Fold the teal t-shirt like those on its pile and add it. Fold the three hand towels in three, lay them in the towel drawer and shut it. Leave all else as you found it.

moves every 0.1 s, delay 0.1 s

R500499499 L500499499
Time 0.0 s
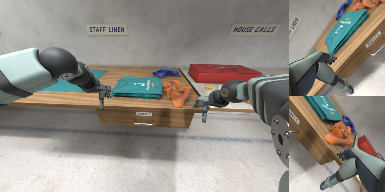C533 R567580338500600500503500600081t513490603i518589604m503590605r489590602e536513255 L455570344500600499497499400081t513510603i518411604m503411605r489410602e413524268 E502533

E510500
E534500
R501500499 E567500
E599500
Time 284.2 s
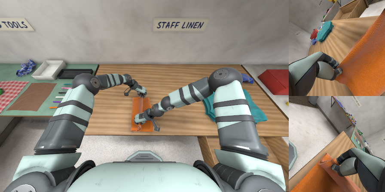C555 R496659305500600500400500502001t512536602i513550605m503550605r490544602e570561307 L497660358500600500400500501001t513463602i515449605m503451605r489456602e448570309 E500555

R513510499 L515509498
R513510499 L514509498
R513509498 L513508498
R511507498 L511507498
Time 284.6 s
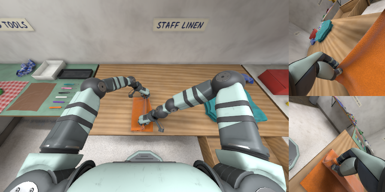C555 R500663305500600500400500502001t512536602i513550605m503550605r490544602e573563306 L503664358500600499400500502001t513463602i515449605m503451605r489456602e451574309 E500555

R510506499 L510505498
R509505499 L509505499
R509505499 L509505499
R509506499 L509505498
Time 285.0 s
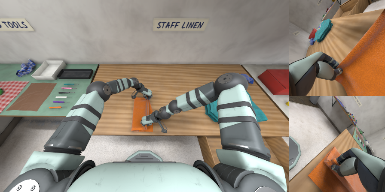C555 R505666304500600500400500502001t512536602i513550605m503550605r490544602e576565305 L507667358500600499400500501001t513463602i515449605m503451605r489456602e455578308 E500555

R509506500 L509504499
R509505499 L509505499
R508504499 L507504498
L503502498
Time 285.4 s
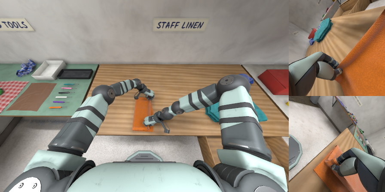C555 R509668305500600500400500502001t512536602i513550605m503550605r490544602e579566305 L511669358500600499400500501001t513463602i515449605m503451605r489456602e458583307 E500555

hold
hold
hold
hold
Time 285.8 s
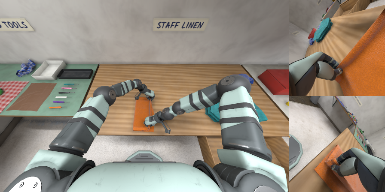C555 R510669305500600500400500502001t512536602i513550605m503550605r490544602e580567304 L512670358500600500400500501001t513463602i515449605m503451605r489456602e459584307 E500555

R499500499 L499499498
R498500499 L498499498
hold
hold
hold
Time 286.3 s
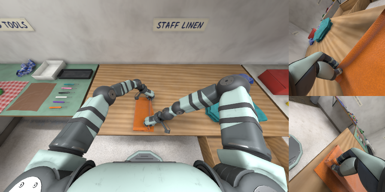C555 R509669305500600500400500502001t512536602i513550605m503550605r490544602e579567305 L512670358500600500400500501001t513463602i515449605m503451605r489456602e459584307 E500555

R502502499 L501502498
R504505499 L503504498
R504504499t503516493i503485495m501493497r500501500 L504503498t502485493i501514495m501507497r500499500
R503501499t501503499i503493498m501497499r500505500 L503500499t500498499i502506498m501502499r500495500
R503499499t500491502i503501500m500502500r500509500 L503499498t499509502i502499500m501497500r500493500
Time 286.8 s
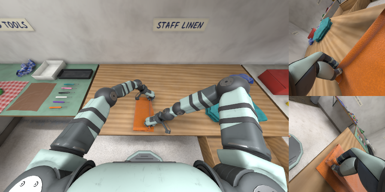C555 R510670305500600500400500502002t513536603i514550605m503550605r490544602e580568304 L513671358500600500400500501001t513463602i515449605m503451605r489456602e460586306 E500555

R503499499t499493502i502500500m500500499r500505500 L503499498i502501500m500499500
R503499499t499489501i502503499m500504499r500506500 L502499498t499512502i501497500m500496500r500494500
R503500499t499495501i501501500m500501500r500501500 L502499498t499508501i500499500m500499500r500498500
R503500500t500495500i500504500m500504501r500504500 L502499498t500508500i500496500m500496500r500495500
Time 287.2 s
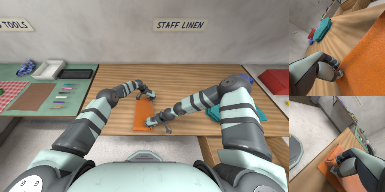C555 R512670305500600500400500502011t513528605i517551605m503551605r489551602e581568304 L514671358500600500400500501011t513472604i518449605m503448605r489449602e461587306 E500555

R503499500t500499500i500502500m500502500r500502500 L503499498t500501500i500499500m500499500r500499500
R502499499t500497500i500505500m500505500r500505500 L503498498t500502500i500496500m500496500r500496500
R502499498t500500499i500501500m500501500r500501500e505503498 L503498498t500499500i500498500m500498500r500498500
R503499499t500497500i500503500m500503500r500504500e505503498 L502499498t500503500i500495500m500495500r500495500
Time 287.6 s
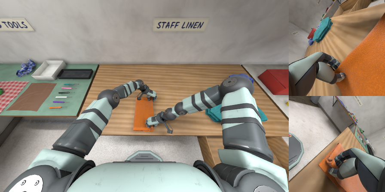C555 R513670305500600500400500502019t512524605i518555605m503555605r489555602e582567304 L516671358500600500400500501020t512478605i518446605m503445605r489445602e462588306 E500555

R503499499t500499500i500501500m500501500r500501500 L502499498t500501500i500499500m500499500r500499500
R503500499t500495500i500504500m500504500r500504500 L502499497t500504500i500496500m500496500r500496500
R503499499t500499500i500501500m500501500r500501500 L502498498t500501500i500499500m500499500r500499500
R501493499t500496500i500504500m500504500r500504500 L501492498t500503500i500496500m500496500r500496500
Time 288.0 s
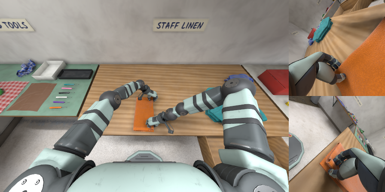C555 R515671305500600500400500502026t512520604i518558605m503559605r489559602e584568303 L517672358500600500400500501027t512481605i518441605m503441605r489441602e464590305 E500555

R500488499t500499500i500501500m500501500r500501500 L500486497t500501500i500499500m500499500r500499500
R499485499t500495500i500504500m500504500r500504500 L499483498t500504500i500496500m500496500r500496500
R499484499t500499500i500501500m500501500r500501500 L498484498t500501500i500499500m500499500r500499500
R499484499t500496500i500504500m500504500r500504500 L498484498t500504500i500496500m500496500r500496500
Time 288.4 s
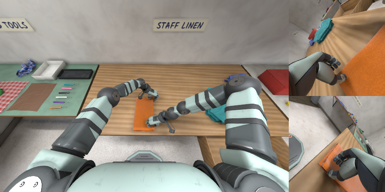C555 R515666305500600500400500502032t512517604i518561605m503561605r489562602e585563302 L518667358500600500400500501033t512483605i518438606m503438605r489438602e462582307 E500555

R499484499t500499500i500501500m500501500r500501500 L498484498t500501500i500499500m500499500r500499500
R494485499t500496500i500504500m500504500r500504500 L494484498t500504500i500496500m500496500r500496500
R489485499t500499500i500501500m500501500r500501500 L489484498t500501500i500499500m500499500r500499500
R486485499t501496500i500504500m500504500r500504500 L486484498t500504500i500496500m500496500r500496500
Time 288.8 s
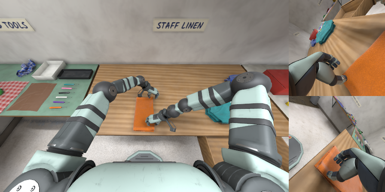C555 R514660305500600500400500502036t512515604i518564605m503564605r489564602e585559301 L517661358500600500400500501037t512485605i518436606m503436605r489435602e460577308 E500555

R487486499t501493500i500506500m500506500r500506500 L487485498t501507500i500494500m500494500r500494500
R492491499t500490500i500510500m500509500r500509500 L491491498t501510500i500491500m500491500r500491500
Rt500489500i500511500m500511500r500511500 Lt500511500i500489500m500490500r500489500
Rt500488500i500511500m500511500r500511500 Lt500511500i500489500m500489500r500489500
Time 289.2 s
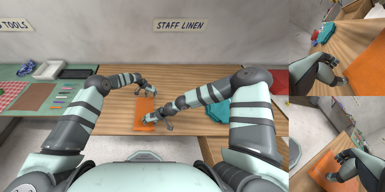C555 R510655305500600500400500502050t513508605i518571606m503570605r489571603e583555302 L512655358500600500400500501050t513492605i518429606m503429605r489429602e457570308 E500555

R500500499t500488500i500511500m500511500r500511499 Lt500511500i500489500m500489500r500489500
Rt500489499i500510499m500511500r500511499 L500499498t500511499i500490499m500489500r500489500
Rt500492499i500507499m500509500r500509500 Lt500508498i500493498m500492499
Rr500505500 Lm500495500
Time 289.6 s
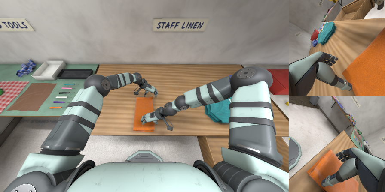C555 R510655305500600500400500502079t512493604i518586605m503585606r489585602e582555301 L512656358500600500400500501079t513506604i518414605m503415606r489414602e457570308 E500555

Lm500498500
hold
hold
hold
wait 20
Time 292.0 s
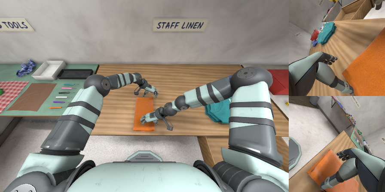C555 R510655305500600500400500502081t512489603i518589604m503590606r489590602e582555302 L512656358500600500400500501081t512511603i518413605m503410605r489411602e457570308 E500555

hold
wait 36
R492507499 L492507498
R485515500 L484515497
R481519500 L480519497500501500500
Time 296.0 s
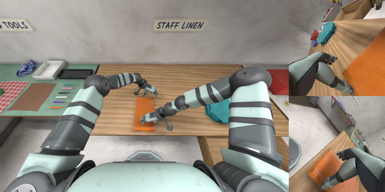C555 R507657305500600500400500502081t512489603i518589604m503590606r489590602e579558304 L510658358500600500400500501081t512511603i518412605m503410605r489411602e455571309 E500555

R481519500500501500500 L480519497
R482518500 L481519497
R484517499500501500500 L483517497501501500500
R490514499 L489514497
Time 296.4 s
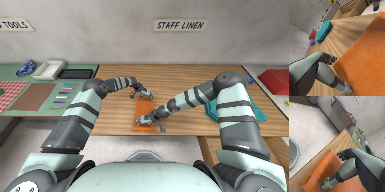C555 R501664305500600500400500502081t512489603i518589604m503590606r489590602e573564306 L503665357500600500400500502081t512511603i518412605m503410605r489411602e453575309 E500555

R497511499 L496511498
R500509499 L500509498
R501509498 L501508499
R500509499e501512500 L500509498
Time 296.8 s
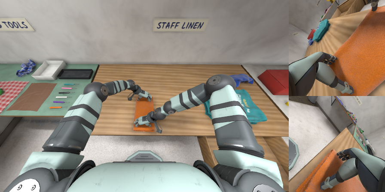C555 R498670305500600500400500503081t512489603i518589604m503590606r489590602e570570307 L500671357500600500400500503081t512511603i518412605m503410605r489411602e452581308 E500555

R500509500 L499508498
R500505499 L499505498
Lr501499500
hold
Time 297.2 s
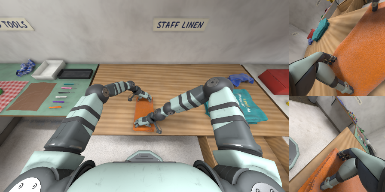C555 R498672305500600500400500503081t513489603i518589604m503590606r489590602e570571308 L500673357500600501400500503081t512511603i518411604m503410605r489410602e452583308 E500555

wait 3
Ri499500500m501500499 Li499499499m501501500
Lt501499500
hold
Rm500499500
Rt501500500 Li500497499
Lt500499500
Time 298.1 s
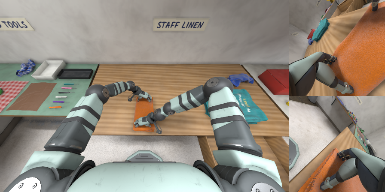C555 R499672305500600500400500503081t512489603i517589604m504590605r489590602e570571308 L500673357500600501400500503081t513510603i517412605m504410605r490410602e452583308 E500555

Rm500499501 Lt500498500i500497499r499500500
Lm500501501
Ri501500500 Lt500498500
Rt500501500 Lt500497501m500502501
hold
Ri500500499
Lr500501500
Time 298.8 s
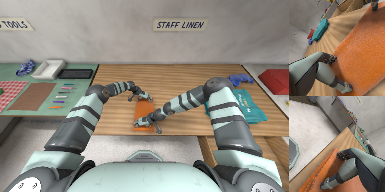C555 R499672305500600500400500503081t513490603i518589604m503590605r489590602e570571308 L500673357500600501400500503081t513507603i517410604m503410605r489410602e452583308 E500555

Lt501499500i500500499
Rt501501500i500499500 Li500501500m500503501
Rt501502500i500500501
L500501498
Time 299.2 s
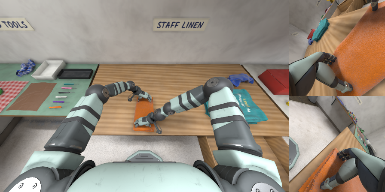C555 R499672305500600500400500503081t513490603i518589603m503589605r489590602e570571308 L500673357500600501400500503081t513507603i517410603m503410605r489410602e452583308 E500555

Rt500502500 Lm500502500
Rt500502500
Rt500503501
Rt500503501
Lt500499500r500499500
hold
Rm501500500 Lm501502500
Li501501500
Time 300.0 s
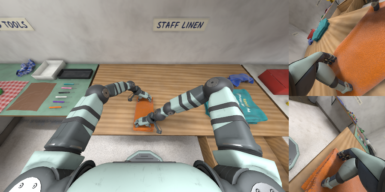C555 R499672305500600500400500503081t513494604i518589604m504590605r489590602e570571308 L501673357500600501400500503081t514507603i518411604m504411605r489410602e452583308 E500555

Rt501500500
Li500503501m500502501
Lt499499500i500504501
Li500506502
Rm499500500 Li500506502r501500500
Li500507502
hold
Li499506501m500501500
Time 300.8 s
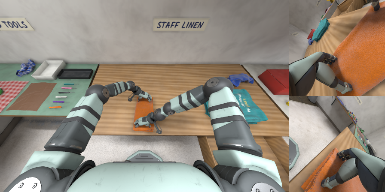C555 R499672305500600500400500503081t513494604i518589604m503590605r489590602e570571308 L501673357500600501400500503080t513506603i518416605m504411605r490410602e452583308 E500555

R500501499t500501500
R500502500 L499503498i499505501m500500501r499500500
R500504500 L499504498i500505501
Rt500500499 Lm500499500
Rm501500500 Lt501500500i500505501
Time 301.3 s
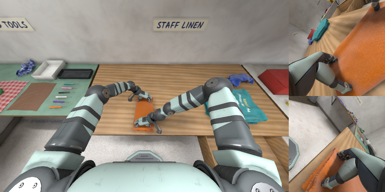C555 R499673305500600500400500503081t513494603i518589604m503590605r489590602e570572308 L501673357501600501400501503079t513506603i517418606m503412606r490410602e452584308 E500555

L498503498499500501500
Li500506501m500498500
Rt500501501 L499503498
hold
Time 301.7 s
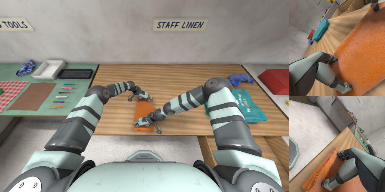C555 R499673306500600500400500503081t513493602i518589604m504590605r489590602e570572308 L501673357501600500400501503079t513506603i517418606m503411605r490410602e452584308 E500555

Rt500505502i500496501m500495500r500496500 Lt500496502i500509502m500504500r500505500
Rt500503501i500497501m500496500r500498500 Lt500497501i500508502m500501500r500503500
Ri500497501 Lr500503500
Rm500498501 Lt500499500
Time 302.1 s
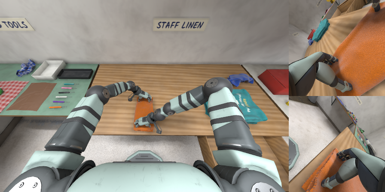C555 R498673306500600500400500503081t513494603i518588605m503588605r489588602e570572308 L501673357501600500400501503075t513505604i517420607m503413605r490413602e452584308 E500555

Ri499498501 Lt500499500
Li500505500
Rm500497501 Li500504500r499500500
Li500503500
Li500503500
Ri500499500
Li500503501
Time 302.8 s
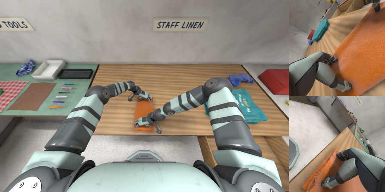C555 R498673306500600500400500503080t513494603i517586605m503587606r489588602e570572308 L501673357501600500400501503076t513504604i517420606m503413605r489413602e452584308 E500555

Rt500502500m500498500 Li500504501
Ri500502499
hold
Ri501503499m500499500 Lr501500500
Ri501504499
Rm500499500
Ri500504498 Lt499500500
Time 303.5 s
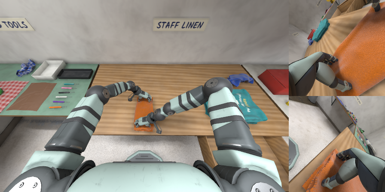C555 R498673306499600500400499503079t513495603i518585606m503587605r489588602e570572308 L501673357501600500400501503076t513504604i517420606m503412605r490413602e452584308 E500555

Ri500503499m500499500 Lr500500501
hold
hold
hold
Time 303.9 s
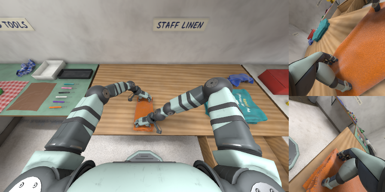C555 R498673306500600500400500503081t513495603i518589604m503587605r489588602e570572308 L501673357501600500400501503076t513504604i517420606m503412605r490412603e452584308 E500555

Rm501499501 Lm500501500
Ri500499500
hold
Ri500499500 Lr499500499
Ri500499500
Ri500498501
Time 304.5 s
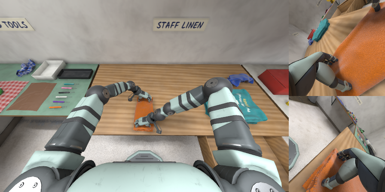C555 R498673306500600500400500503081t513495603i518589604m504587605r489588602e570572308 L501673357501600500400501503076t513504604i517420606m503413605r489413602e452584308 E500555

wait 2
Ri500498501 Lm500501501
Rm500500499
Rm500500499 Lr500500501
hold
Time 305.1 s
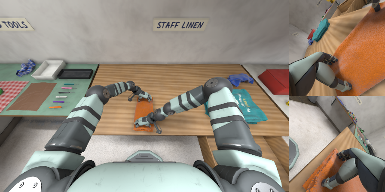C555 R498673306500600500400500503080t513495603i518587605m504587605r489588602e570572308 L501673357501600500400501503076t513504604i517420606m503413605r489412602e452584308 E500555

Rm500500501
Ri500498500 Lr501500500
hold
hold
hold
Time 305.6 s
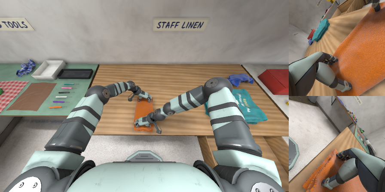C555 R498673306500600500400500503078t513495603i518584606m503587605r489588602e570572308 L501673357501600500400501503075t513504604i517420606m503413605r490412602e452584308 E500555

Ri500502499 Lt500499500
Lm500501500r500500499
Ri500503499m500501500
hold
Ri500504498 Lr499500500
hold
Ri500504498
hold
Ri500504498
Ri501504498 Lr500500501
Ri501505497
Rt500503502i501503497m500497500r500496500 Lt500498501i500505501m500505500r500505501
Ri500503497r500497500 Lm500504500r500504500
Ri500503497 Li500504501
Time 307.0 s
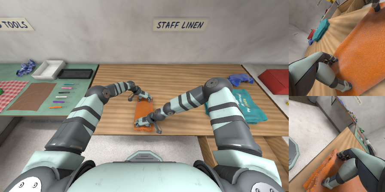C555 R498673306500600500400500503080t513495604i518588605m503587605r489587602e570572308 L501673357501600500400501503075t513504604i517420606m503413605r489413603e452584308 E500555

Ri500501499 Li500503501
Rt499503501i500495502r500499500 Lt499497501i500501500m500503500r500501500
Rt500501500i500493503m500496500r500498500 Li500497499m500502500r500504500
Rt499500500m500498500r500499500 Lt500493501i500498499m500503500r500505500
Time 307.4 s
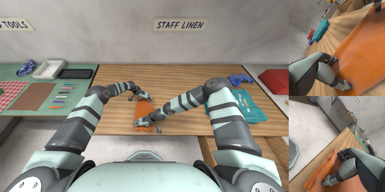C555 R498673306500600500400500503079t513496605i518589603m503586605r489585602e570572308 L501673357501600500400501503073t513503605i517421607m503415605r489415602e452584308 E500555

Rt500503501i500491502r500496500 Lt500489501i500501500m500503501
Rt500508502i500490502m500498501r500493500 Lt500489501i500502501m500504501
Rt500511502i500490501m500497501 Lt500493501r500502500
Rt500512501i500492500 Lt500496500i500502500r500502500
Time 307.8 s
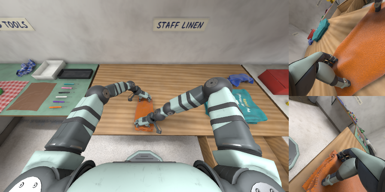C555 R498673306500600500400500503071t513497605i518579606m503583605r489580602e570572308 L501673358501600500400501503065t513496606i517420607m503416605r490419602e452584308 E500555

Rt500520500i500489500m500496500 Lt500490499i500506500m500505500
Rt501526498i500486500m500494500r500498500 Lt500479498i500511501m500508500
Rt501521498m500494500r500497500 Lt500479497i500513500m500509500r500502500
Rt501510498i500492499m500495500r500494500 Lt500487497m500509500r500505500
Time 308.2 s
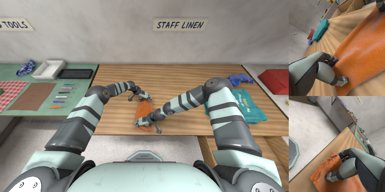C555 R498673306500600500400500503050t512512606i518570606m503579605r490577602e570572308 L501673358501600500400501503054t514487605i517422607m503419605r490421602e452584308 E500555

Rt501510497i500486498m500486499r500492500 Lt500498499i500507499m500505500r500504500
Rt501504498i500489498m500488499r500490500 Lt499512501i500499499m500501500r500501500
Rt501501499i500493499m500492500r500489500 Lt499521501i500494499m500497500r500498500
Rt500499500i500496500m500496500r500489500 Lt499521501i500494499r500497500
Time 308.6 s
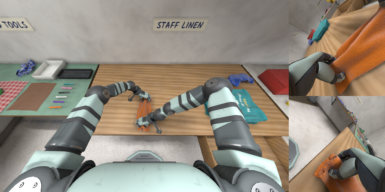C555 R498673306500600500400500503028t513522604i518559605m503567605r490568602e570572308 L501673357501600500400501504039t514479604i517429606m503425605r490425602e452584308 E500555

Rt500498500i500498500r500490500 Lt499518499i500494499m500497500r500497500
Lt499513499i500494499
Rt500499500
Ri500499500 Lt500503500i500499500m500501501r499500500
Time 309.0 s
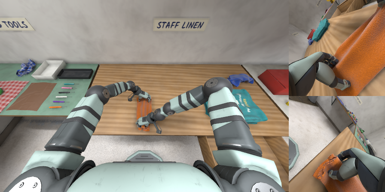C555 R498673306500600500400500503029t512519604i518557605m503563605r489557602e570572308 L501673357501600500400501503065t513501604i517424605m503422605r490422602e452584308 E500555

Rt500498501i500501501m500501501r500501500 Lt500497501i500502501r500504500
Rt500492501i500509501m500506501r500510501 Lt500485501i500508500m500504500r500507500
Rt500487500i500516500m500511500r500517500 Lt501475500i500513500m500507500
R501502499t501486500i500516500m500511500 Lt501468497i500518499m500509500
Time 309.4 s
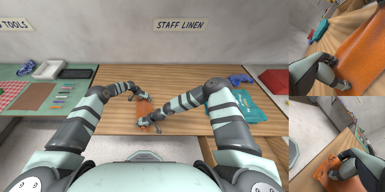C555 R498673306500600500400500503032t512517605i518560606m503564605r489559602e570572308 L501673357501600500400501503064t513500605i517425605m503423605r490425602e452584308 E500555

Rt501487500i500513499m501509500r500513499 Lt501476496i500516499m500509500r500505500
Rt501490500i500509499m501506500r500509499 Lt501487496i500513498m500511499r500507500
Rt501492499r500503500 Lt500498499i500509499m500510500r500510500
Rt501497500i500502500m500502500r500499500 Lt499502500i500507499r500510500
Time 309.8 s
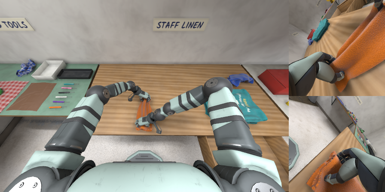C555 R498673306500600500400500503060t512504605i518577605m503576605r489577602e570572308 L501673357501600500400501503024t514472602i517439605m503433605r490432602e452584308 E500555

Rt500501500i500498500m499500500r500495500 Lt499504501i500503500m500503500r500505500
Rt501514500i500491501m500496500r500494500 Lt499510502i500494501m500495501r500496501
Rt501525498i500485500m500492499 Lt499516502i500487501m500490501r500489500
Rt502532495i500481499m500490499r500496500 Lt499516501i500486501m500489501r500489500
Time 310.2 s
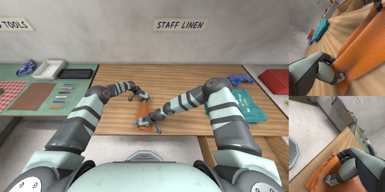C555 R498673305500600500400500503061t512503604i518576605m503576605r489574602e570572308 L501673357500600500400500503026t513478604i517441605m503438605r490439602e452584308 E500555

Ri500484498m500490499r500495500 Lt499514500i500487500m500490500r500489499
Rt501511498m500490500r500492500 Lt500510499i500489499r500492499
Rt501501500i500494499r500490500 Lt500508499i500491499m500496500
Rt500499501i500495500r500491500 Lt500502499i500496499r500498500
